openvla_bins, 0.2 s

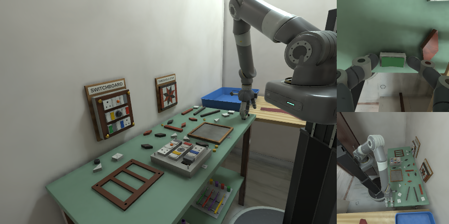R 514 15 1164, 10 93 36, 62 -34 71, 49, tips 0 -37 176, 30 125 157, 0 35 178, -30 125 157. Base. Camera 1291, -8 -94 -33

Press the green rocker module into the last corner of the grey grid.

129 129 128 128 128 128 66 128 129 128 128 128 128 128 128 128 128 128 128 128 128 128
